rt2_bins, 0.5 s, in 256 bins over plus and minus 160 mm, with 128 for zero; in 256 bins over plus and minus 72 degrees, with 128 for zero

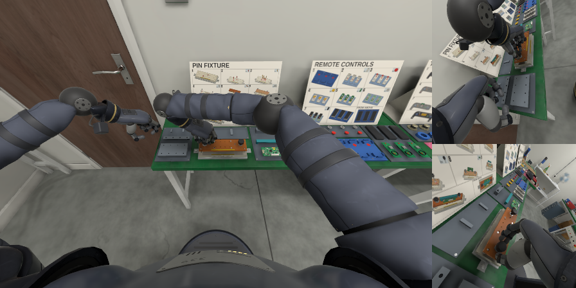R 510 49 878, 0 0 -100, 5 -100 0, 27, tips 15 25 124, 24 67 125, 6 66 126, -10 43 56, -22 42 51. L 493 262 925, 0 -1 -100, -58 81 -1, 11, tips 18 -28 106, 17 -66 108, 7 -43 74, -10 -40 66, -21 -39 59. Base. Head 0 52. Camera 125 0 1348, 62 0 -79, 0 -100 0

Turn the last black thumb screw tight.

0 128 128 127 128 128 175 172 128 128 128 128 129 128 128 129 128 128 127 133 128 127 132 128 128 128 128 128 128 224 128 128 128 128 128 128 128 128 128 128 128 128 128 128 128 128 128 128 128 128
